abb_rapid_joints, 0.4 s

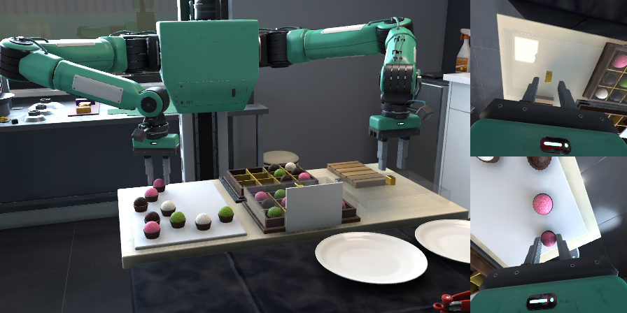R joints 94 48 -110 119 -96 73 -91, 488 -202 799, 0 0 -100, -29 -96 0, 32. L joints 100 46 -112 80 100 -77 34, 682 358 855, 0 0 -100, 5 -100 0, 40. Torso joints 543. Base. Camera 1707 -236 1205, -94 19 -28, 20 98 -2
T_ROB_R: MoveAbsJ [94.1,47.6,-110.2,118.9,-96.3,73.4,-91.2], vmax, fine, tool0;
T_ROB_R: g_MoveTo 31.5;
T_ROB_L: MoveAbsJ [100.0,46.4,-111.8,79.6,99.6,-76.6,33.8], vmax, fine, tool0;
T_ROB_L: g_MoveTo 40.3;
Set_torso [542.7];
Set_base [0.0,0.0,0.0];

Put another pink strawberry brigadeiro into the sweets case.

T_ROB_R: MoveAbsJ [95.6,44.4,-109.0,118.6,-94.1,74.5,-88.8], vmax, fine, tool0;
T_ROB_R: g_MoveTo 29.8;
T_ROB_L: MoveAbsJ [100.2,46.4,-111.8,79.6,99.7,-76.8,33.7], vmax, fine, tool0;
Set_torso [540.2];
